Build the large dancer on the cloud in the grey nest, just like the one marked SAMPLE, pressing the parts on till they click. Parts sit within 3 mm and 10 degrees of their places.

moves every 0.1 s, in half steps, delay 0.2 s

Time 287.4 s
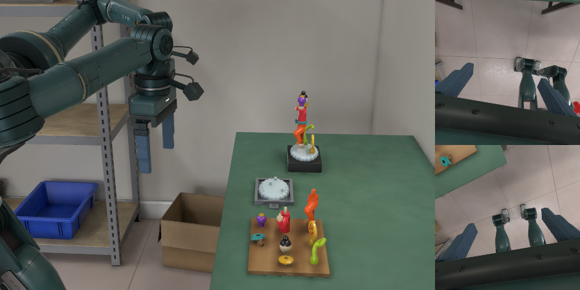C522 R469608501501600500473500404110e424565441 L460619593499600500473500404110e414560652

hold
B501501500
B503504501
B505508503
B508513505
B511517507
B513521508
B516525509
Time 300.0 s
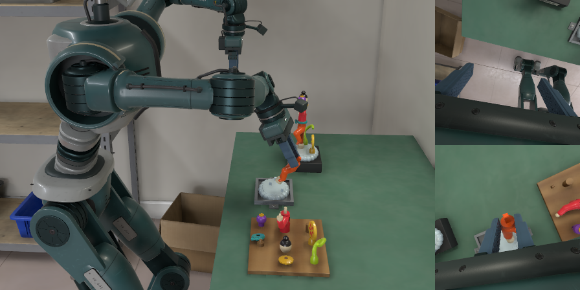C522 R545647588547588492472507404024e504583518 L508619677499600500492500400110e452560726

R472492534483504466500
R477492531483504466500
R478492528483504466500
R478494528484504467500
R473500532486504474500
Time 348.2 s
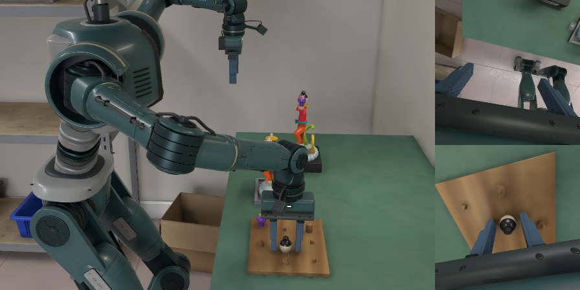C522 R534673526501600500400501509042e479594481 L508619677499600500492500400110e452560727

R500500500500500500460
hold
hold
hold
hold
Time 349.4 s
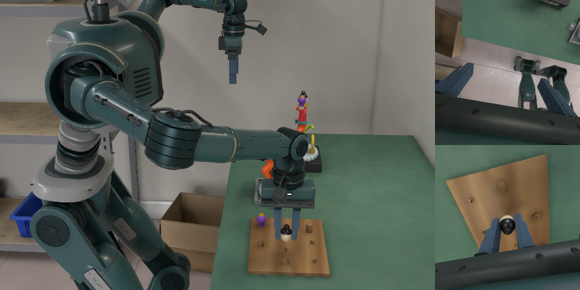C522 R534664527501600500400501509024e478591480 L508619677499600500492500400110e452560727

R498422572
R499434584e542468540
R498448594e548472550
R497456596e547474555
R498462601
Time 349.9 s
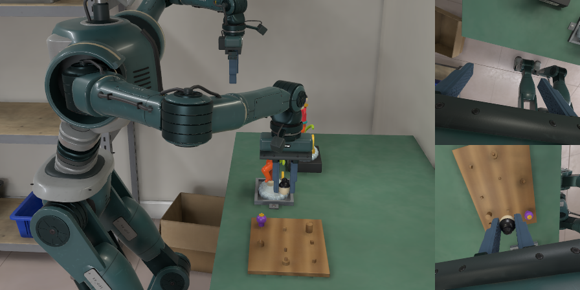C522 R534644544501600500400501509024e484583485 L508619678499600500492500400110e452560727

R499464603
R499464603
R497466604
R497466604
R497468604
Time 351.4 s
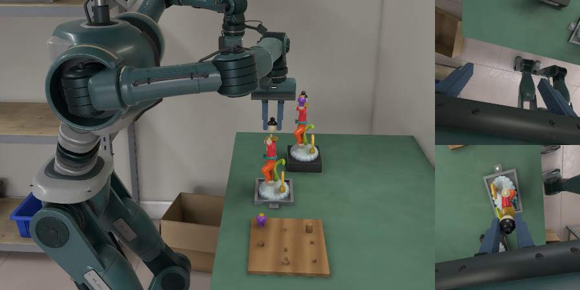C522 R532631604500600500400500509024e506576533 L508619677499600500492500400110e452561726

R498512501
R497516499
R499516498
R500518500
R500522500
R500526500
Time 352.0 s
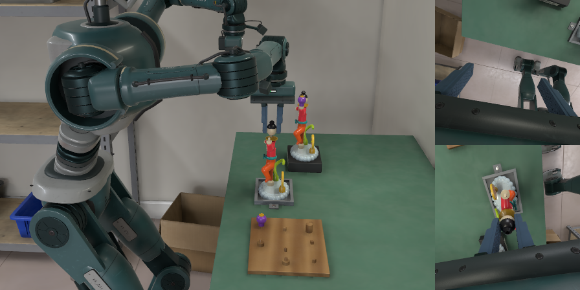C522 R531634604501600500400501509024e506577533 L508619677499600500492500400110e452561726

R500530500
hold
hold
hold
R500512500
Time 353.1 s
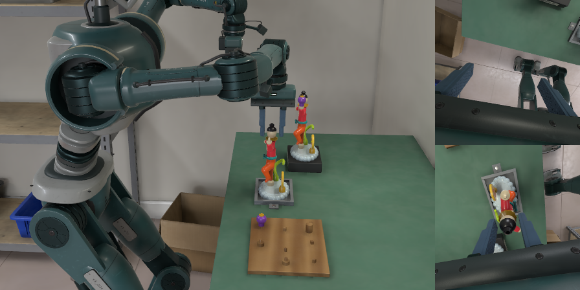C522 R532635604500600500400500509037e506578533 L508619678499600500492500400110e451561726

R500472500
R497450492
R492466458
R486504419500500500503
R482532398
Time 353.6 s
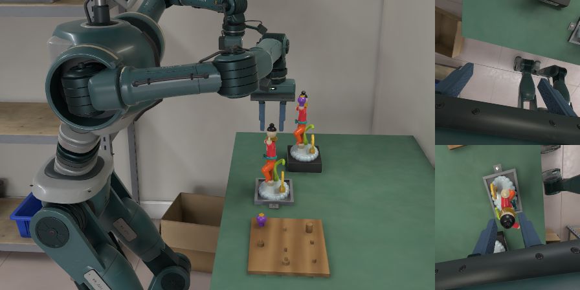C522 R531630604500600500400500509037e506576532 L508619678499600500492500400110e451561726

R481544396
R480550401
R482554400498502501500
R482560405
R484568411
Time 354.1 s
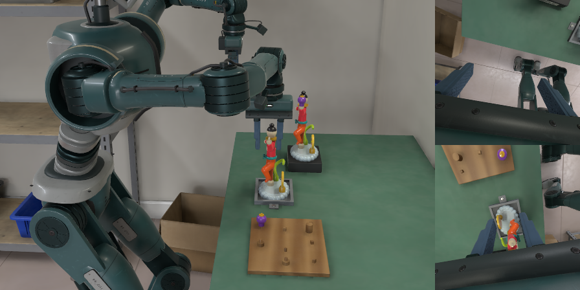C522 R527637579501600500400501509040e500579509 L508619678499600500492500400110e451561727

R484578423
R488584436e468530457
R491576460
R494562480
R498534494
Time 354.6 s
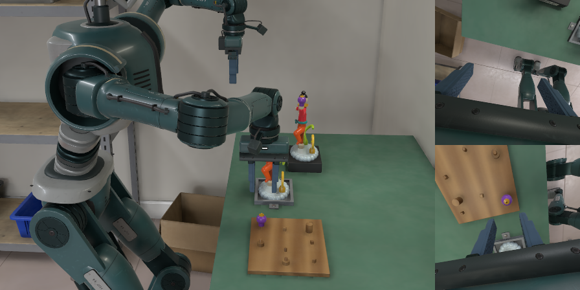C522 R523653559500600500400500510040e490588491 L508619677499600500492500400110e451561726

R501512497
hold
hold
R500520500
R500540500500502500500
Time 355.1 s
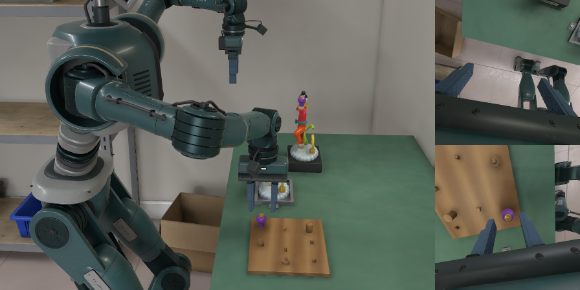C522 R523664555500600500400501510040e489591490 L508619678499600500492500400110e451561726

R498544501e504516510
R500532500e503510508
R500518500e503502505
Re501506502
hold
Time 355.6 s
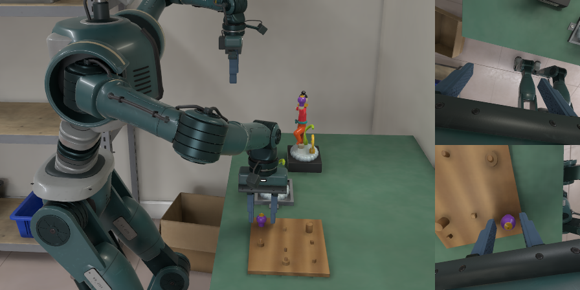C522 R523672555500600499401500511040e489594492 L508619678499600500492500400110e452559727

R500498500500500500460
R500500500
hold
R500500500
hold
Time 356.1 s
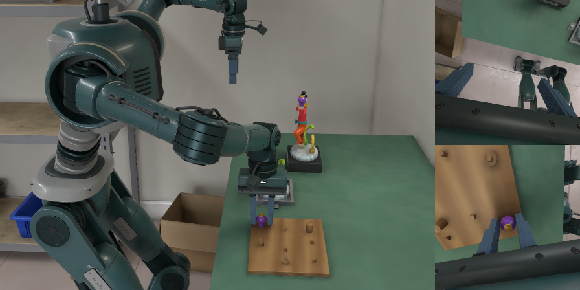C522 R523673555500600499401500511025e489595492 L508619678499600500492500400110e452560727

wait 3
R500484500
R501464502
R502444511
R504432521
R508422538
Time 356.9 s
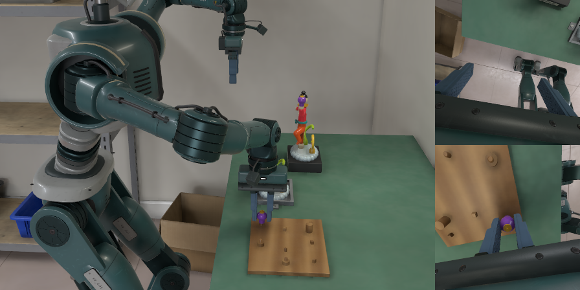C522 R523669555501600500401501511023e489593491 L508619677499600500492500400110e452560727

R511420555
R513422565
R512424571500498500500e534462554
R512428575e533462560
R513432577e532460569
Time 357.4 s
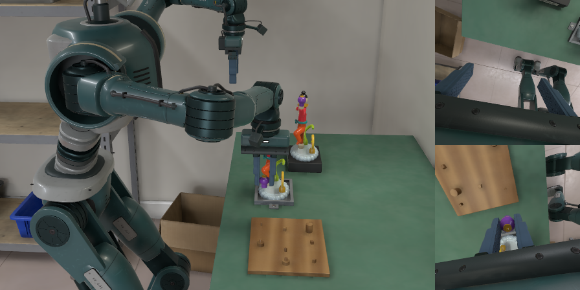C522 R525649566501600499401501511023e494585498 L508619678499600500492500400110e452560727

R514434579e528466570
R516434577
R512450568
R509470556
R506494532
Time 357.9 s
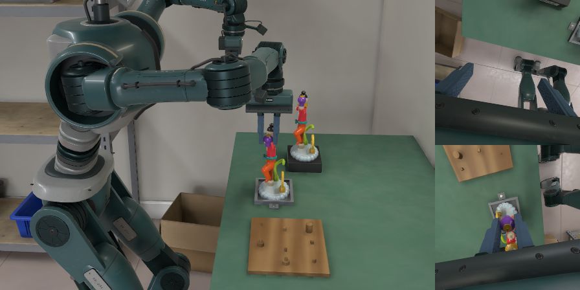C522 R528631586500600499400500510023e502575516 L508619678499600500492500400110e452560727

R502512511
R500514500
hold
hold
R500506500
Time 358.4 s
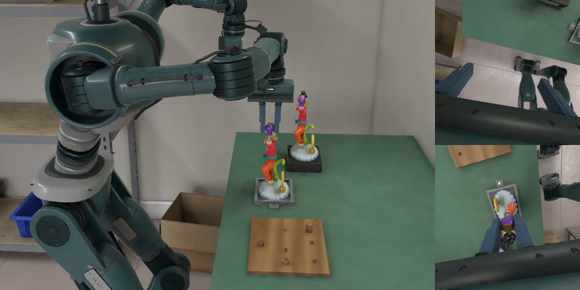C522 R529629594500600499400500510023e504575523 L508619678499600500492500400110e452560727

R500514500
R500518500
R498518501
R498520501
R500520500
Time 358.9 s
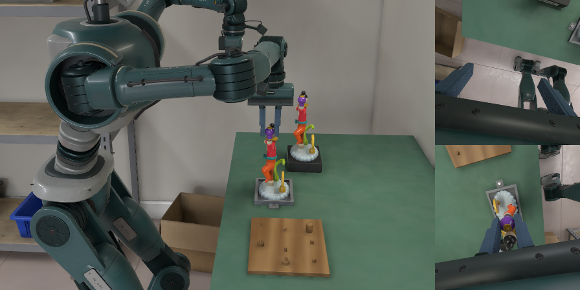C522 R529632594500600499400501510023e504576523 L508619677499600500492500400110e452560727

hold
R500514500
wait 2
R500508500
R500502500500498500513
R500500500
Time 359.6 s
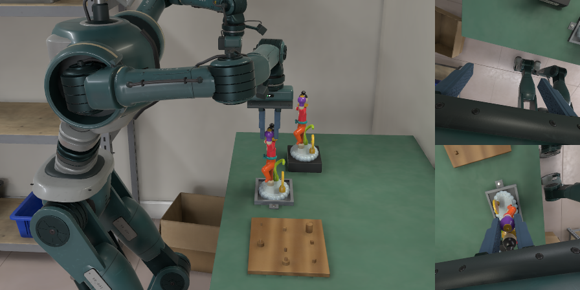C522 R529633594501600500400501510023e504577523 L508619677499600500492500400110e452560727

R500500500500500500500
hold
hold
hold
R500472500
R498442501
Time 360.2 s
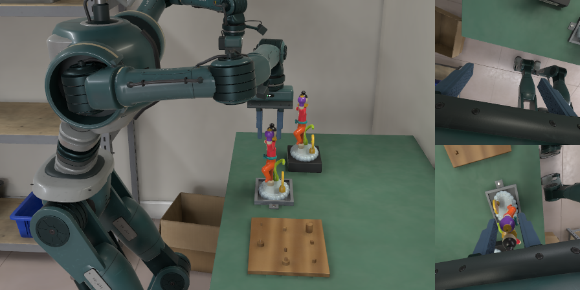C522 R529633594501600500400501509036e504577522 L508619678499600500492500400110e452560727

R490414506
R473408513
R447418524
R424440534
R428464532
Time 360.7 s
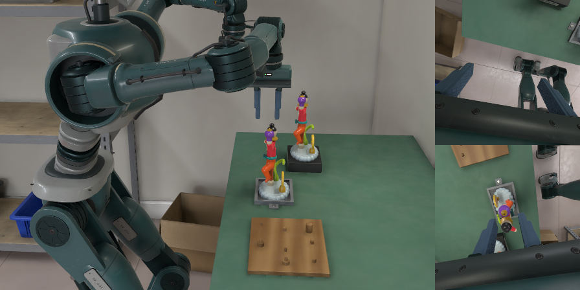C522 R526618595501600500400501509036e503569523 L508619677499600500492500400110e452560727

R444478524
R468490513
hold
hold
hold
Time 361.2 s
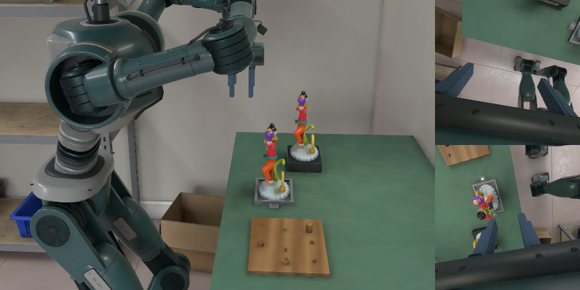C522 R511608601501600500400501509036e502562527 L508619678499600500492500400110e452560727

R500500500
hold
hold
hold
hold
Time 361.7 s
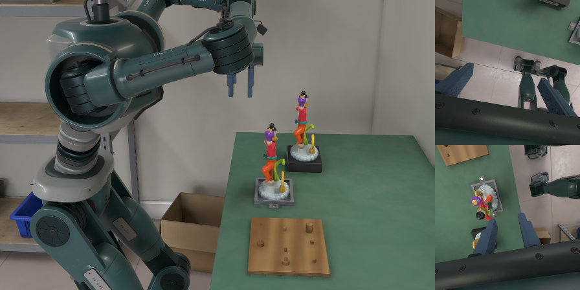C522 R511608602501600500400501509036e502563527 L508619678499600500492500400110e452560727

hold
hold
hold
hold
hold
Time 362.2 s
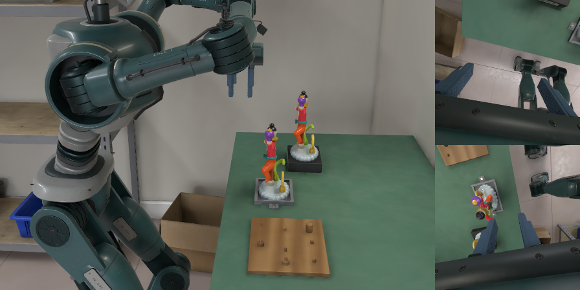C522 R511608602501600500400501509036e502563527 L508619678499600500492500400110e452560727

done
